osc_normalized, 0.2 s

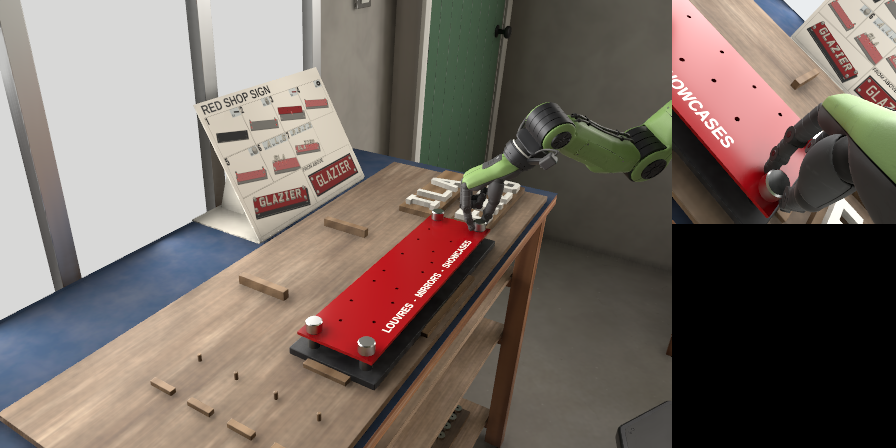R 574 -375 67, 0 0 -100, 74 -68 0, 0, tips 2 36 125, 27 57 126, 6 45 69, -10 42 62. Base. Camera 1312 389 579, -43 -78 -45, -88 48 1

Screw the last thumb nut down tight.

[0.000, 0.000, 0.000, 0.000, 0.000, 0.000, 1.00, 0.009, -0.012, 0.002, -0.002, 0.010, 0.001, 0.000, 0.000, 0.000, 0.000, 0.000, 0.000, 0.000, 0.000, 0.000]
